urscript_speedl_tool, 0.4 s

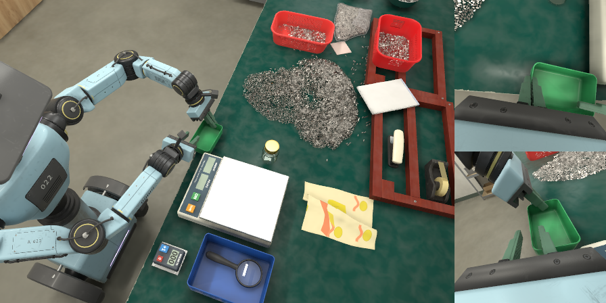R -111 1005 663, 38 46 80, 90 1 -43, 34. L -30 1022 736, 49 84 -23, -42 0 -91, 2. Camera 1053, 2 86 51, 100 -2 0

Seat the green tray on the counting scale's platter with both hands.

speedl(in_tool([-0.011, 0.000, 0.017, 0.00, 0.00, 0.00]), a=5) # right
rq_move(177) # right
speedl(in_tool([0.000, 0.000, 0.000, 0.00, 0.00, 0.00]), a=5) # left
rq_move(255) # left
